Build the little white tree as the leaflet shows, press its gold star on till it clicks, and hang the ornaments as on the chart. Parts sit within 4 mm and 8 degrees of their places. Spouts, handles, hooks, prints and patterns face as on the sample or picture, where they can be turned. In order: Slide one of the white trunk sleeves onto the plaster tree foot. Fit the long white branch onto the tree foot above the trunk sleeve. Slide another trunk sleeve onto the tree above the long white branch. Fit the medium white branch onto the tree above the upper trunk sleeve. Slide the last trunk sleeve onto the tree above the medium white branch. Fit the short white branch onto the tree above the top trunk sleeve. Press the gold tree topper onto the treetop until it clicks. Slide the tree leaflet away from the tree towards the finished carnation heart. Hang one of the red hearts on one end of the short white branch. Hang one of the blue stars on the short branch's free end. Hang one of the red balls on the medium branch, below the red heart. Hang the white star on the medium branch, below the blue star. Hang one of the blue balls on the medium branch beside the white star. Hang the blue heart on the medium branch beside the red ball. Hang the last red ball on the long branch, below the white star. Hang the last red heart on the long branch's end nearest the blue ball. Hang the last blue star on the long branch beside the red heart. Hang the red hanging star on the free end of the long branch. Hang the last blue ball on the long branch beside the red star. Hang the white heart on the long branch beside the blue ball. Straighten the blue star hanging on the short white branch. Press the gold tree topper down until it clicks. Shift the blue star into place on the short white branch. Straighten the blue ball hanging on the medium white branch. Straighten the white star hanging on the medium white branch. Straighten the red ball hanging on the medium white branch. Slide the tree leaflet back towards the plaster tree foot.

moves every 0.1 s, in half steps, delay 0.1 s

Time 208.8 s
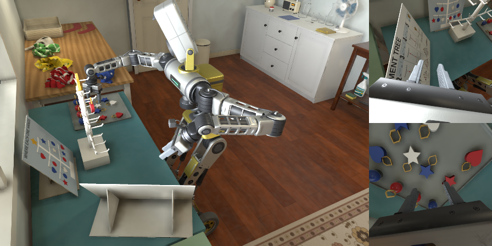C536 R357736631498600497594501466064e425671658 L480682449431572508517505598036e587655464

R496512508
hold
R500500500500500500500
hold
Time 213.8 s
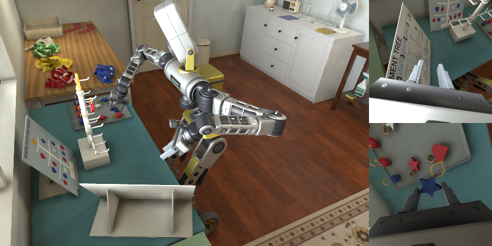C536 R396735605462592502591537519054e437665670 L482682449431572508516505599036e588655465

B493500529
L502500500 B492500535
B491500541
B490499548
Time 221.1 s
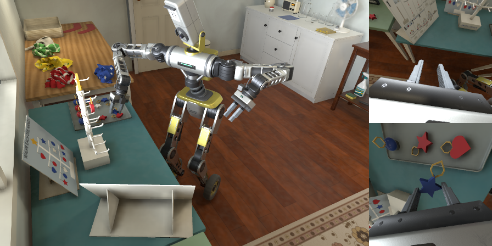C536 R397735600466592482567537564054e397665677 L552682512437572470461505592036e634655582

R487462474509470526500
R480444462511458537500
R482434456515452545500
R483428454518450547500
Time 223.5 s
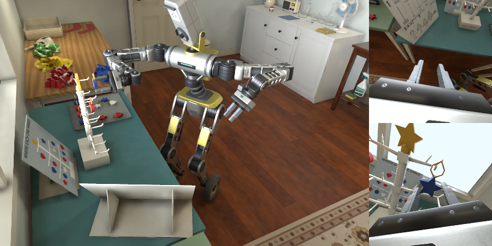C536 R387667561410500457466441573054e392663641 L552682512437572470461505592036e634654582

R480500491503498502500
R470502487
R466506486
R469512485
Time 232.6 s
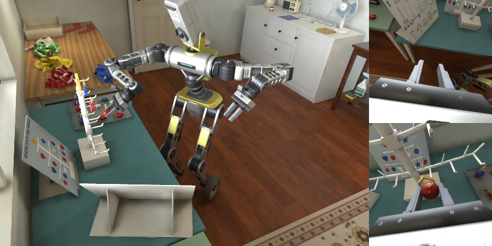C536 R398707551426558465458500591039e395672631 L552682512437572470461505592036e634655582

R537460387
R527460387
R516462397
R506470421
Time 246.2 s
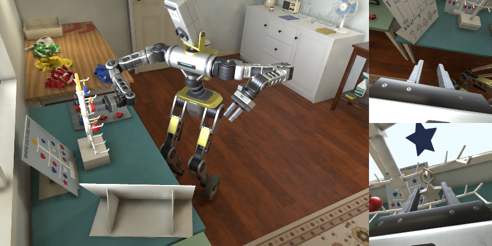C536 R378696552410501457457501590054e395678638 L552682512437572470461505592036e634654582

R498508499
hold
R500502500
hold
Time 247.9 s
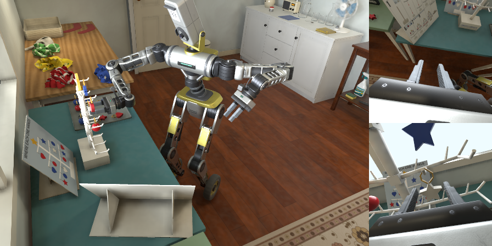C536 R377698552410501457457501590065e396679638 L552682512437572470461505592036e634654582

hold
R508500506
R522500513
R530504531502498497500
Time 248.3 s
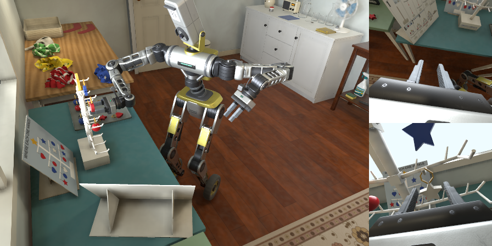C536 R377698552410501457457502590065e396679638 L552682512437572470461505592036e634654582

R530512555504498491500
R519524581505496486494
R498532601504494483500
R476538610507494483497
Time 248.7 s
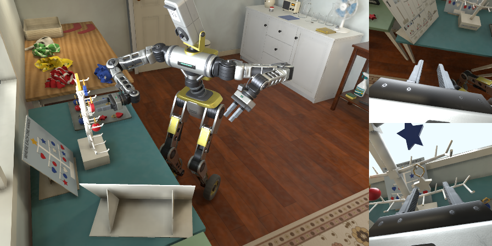C536 R383701563411507456456502590059e395678646 L552682512437572470462505592036e634654582

R464540611507496483500
R456540608508498486500
R450538607506498487500
R446540606506496487500
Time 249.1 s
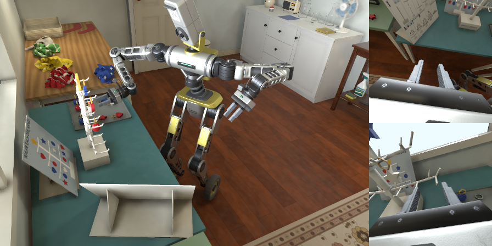C536 R376709587414520453453503588056e396668672 L552682512437572470462505592036e634654582

R444540605506498487500
R442540604506498487500e540446572
R439542601506498487500
R436540602508500489500
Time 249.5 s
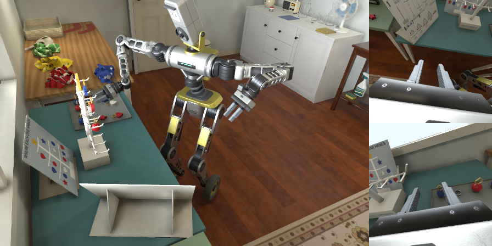C536 R365718609417530453451503587056e404655690 L552682512437572470461505592036e634654582

R436542599508500489500
R434542598508498489500
R434544598508500489500
R432544597509500487500
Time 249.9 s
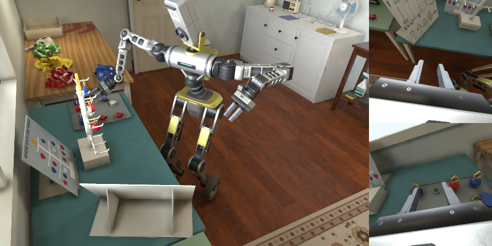C536 R351726630421539454451503587056e410648698 L552682512437572470461505592036e634654582

R432544594509500487500
R433546592509502487500
R435548586509502487500
R444542570511502488500
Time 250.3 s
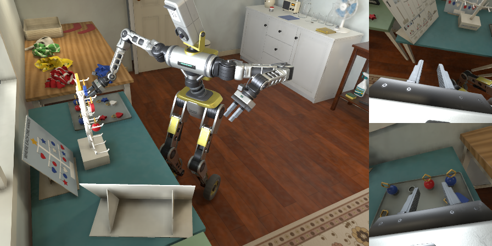C536 R336736651425550457451502587056e410649697 L552682512437572470462505592036e634654582

R461530549509504491500
R479516527505502493500
R492506511
hold
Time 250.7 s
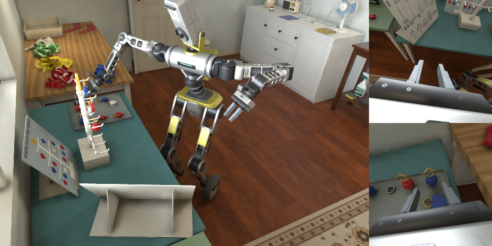C536 R327743662428557461452500588056e407653694 L552682512437572470461505592036e634654582

hold
hold
hold
R493504495500502500500
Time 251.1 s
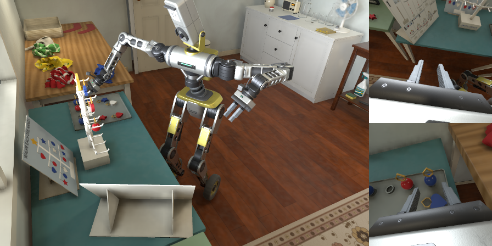C536 R327743663428558461452500588056e407653694 L552682512437572470461505592036e634654582

R486510492
R476520486500504500500
R468530480500506500500
R462534478500506500500
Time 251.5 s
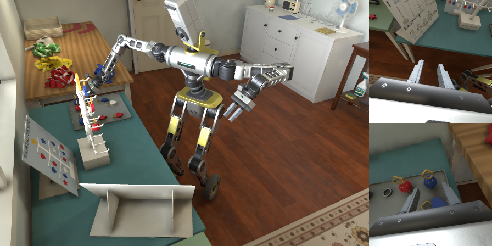C536 R323746660427558462454500589056e405655692 L552682512437572470461505592036e634654582

R462532481
R469524485
R476518488
R486512492
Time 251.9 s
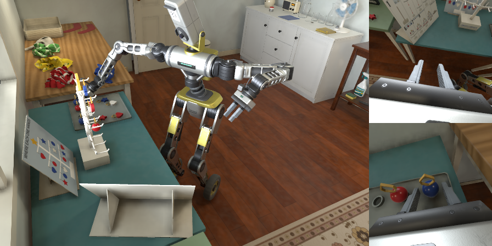C536 R316752656427558464456500590056e400663683 L552682512437572470461505592036e634654582

R493506495
hold
R498500499500502500496
hold
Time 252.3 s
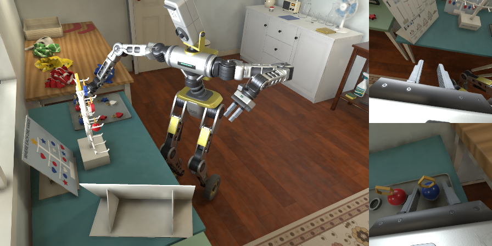C536 R315753656427558464456500590056e399665681 L552682512437572470461505592036e634654582

R500500500499500502496
hold
R500500500500500500496
hold
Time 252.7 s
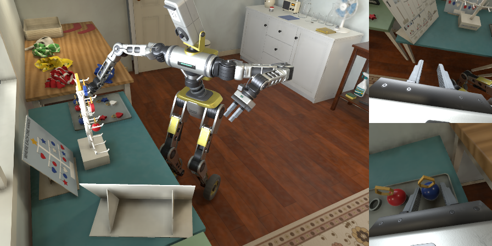C536 R314753656426557464457500590044e399665681 L552682512437572470461505592036e634654582

R500500500500500500496
hold
R500500500500500500496
hold
R500498500
R500492500
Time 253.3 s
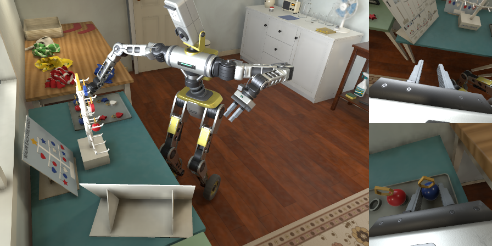C536 R314753656426557464457500590040e399665681 L552682512437572470461505592036e634654582

R500482500500500500496
R505462496499498502500
R513440492498498503500
R529422479493498507500
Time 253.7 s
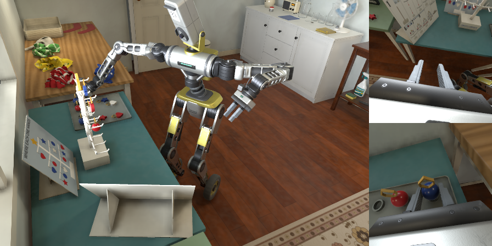C536 R315749655426557464456500590039e400662684 L552682512437572470461505592036e634654582

R545414463489496509500e541452563
R558416448489496509500
R567426435490496508500
R572436426494496505500
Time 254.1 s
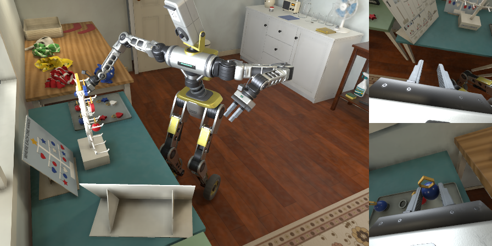C536 R323732648424550459455504589039e408652696 L552682512437572470461505592036e634654582

R572442421495496504500
R573448420
R573452420498498503500
R573456417
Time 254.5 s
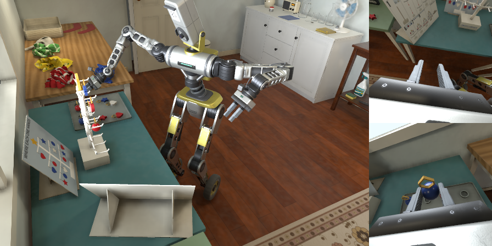C536 R339719632423546456453506588039e412644698 L552682512437572470461505592036e634654582

R572458414
R572462411500500497500
R569462412
R567464411501502498500
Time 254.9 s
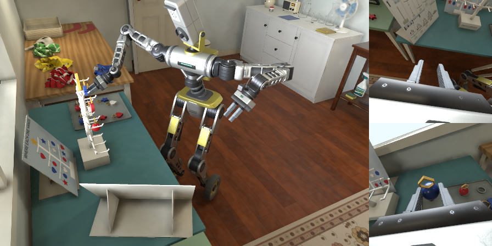C536 R355710614423545455453506588039e410643696 L552682512437572470461505592036e634654582

R566464409504502498500
R563464407506502495500
R558464406506502495500
R550464408507504493500
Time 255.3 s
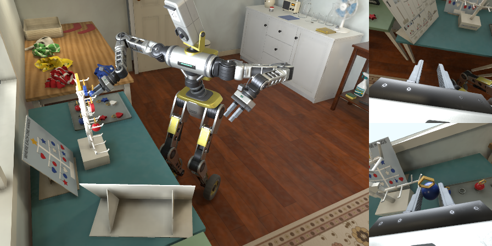C536 R369702595424549458454505589039e402655686 L552682512437572470461505592036e634654582

R541466414510506492500e463570386
R526472435510504492500e476542405
R515480457506502495500
R505492482
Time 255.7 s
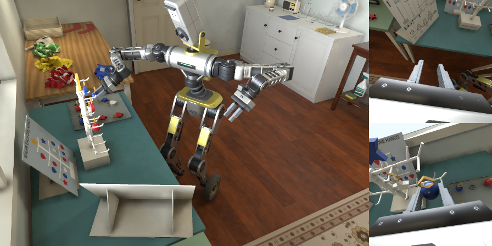C536 R378695577425555463457501590039e394669665 L552682512437572470461505592036e634654582

hold
R500500500500500500500
hold
hold
R494500498
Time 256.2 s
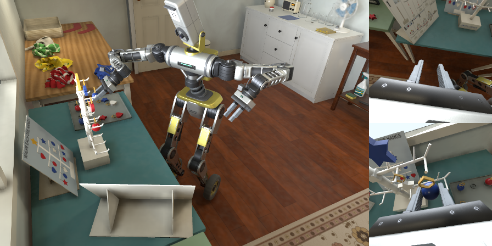C536 R379694574426557464457501590039e394671661 L552682512437572470461505592036e634655582

R488500496
R479502492
R472504488500498500500
R469508485
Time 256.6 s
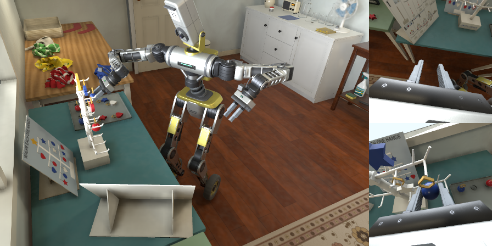C536 R375694573426557464457501590039e394671661 L552682512437572470461505592036e634655582

R469512485
R473514486
R476514488
R484514491
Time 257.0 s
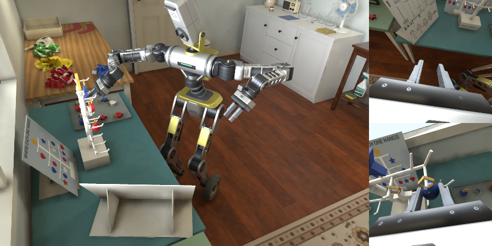C536 R369696570426557464456501590039e394671661 L552682512437572470461505592036e634655582

R491512496
R497508498
hold
R500502500
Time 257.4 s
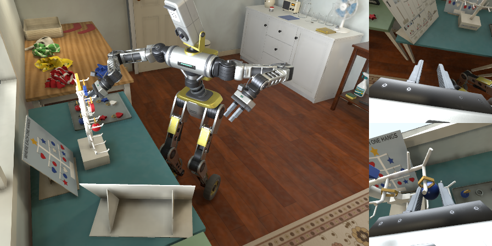C536 R367698569426557463456501590039e394672660 L552682512437572470461505592036e634655582

hold
hold
hold
R500500500500500500513
hold
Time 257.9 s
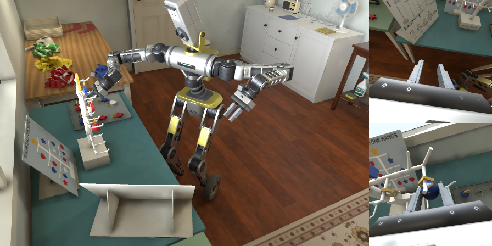C536 R367699569426557463456501590040e394672660 L552682512437572470461505592036e634655582

hold
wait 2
R502498501
R508494503
R517486507
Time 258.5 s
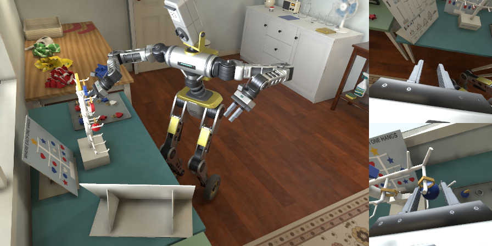C536 R367699569426557463456501590052e394672660 L552682512437572470461505592036e634655582

R527480517497504498500
R538476526493512493500
R540482537481524485500
R534492546469540478500
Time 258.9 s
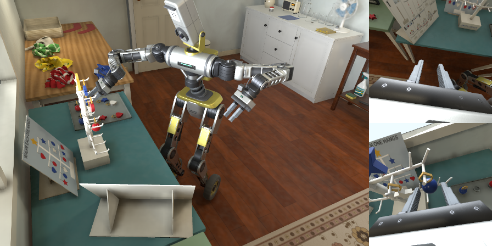C536 R373695573426558465460504591052e394671661 L552682512437572470461505592036e634655582

R523504555461552472510
R513512558456560469500
R504516561453564470500
R496518561453564472500
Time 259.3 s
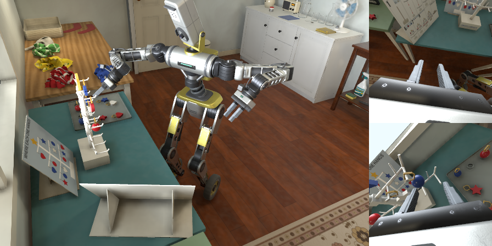C536 R378695584427563474497535594062e395670666 L552682512437572470461505592036e634655582

R488520562455566473500
R483522563454566475500
R475524563454568478500
R471526563455568481500
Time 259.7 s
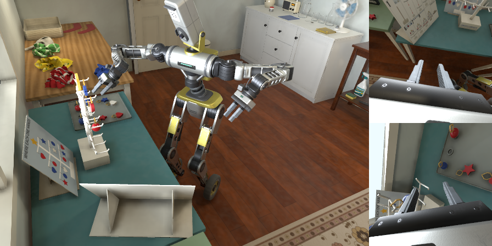C536 R376699597431571485546559567062e397665675 L552682512437572470462505592036e634655582

R468528563457570482500
R465528564458572483500
R461530563459572486500
R459530562459572486500
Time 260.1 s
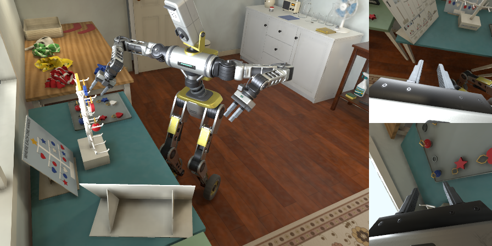C536 R370705611436577496576564513062e401655685 L552682512437572470461505592036e634655582

R459530562460572487500
R458532561462574488500
R456534560462576491500
R454534558464576492500
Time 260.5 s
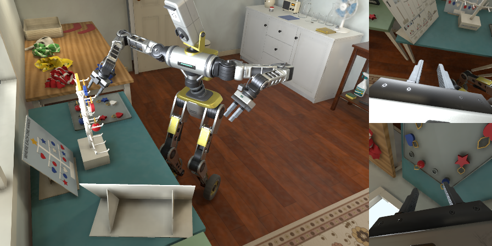C536 R360712624444583505573552454062e404648690 L552682512437572470461505592036e634655582

R455532557467576494500
R457532555470576494500
R458534553470578494500
R459534552472578495500
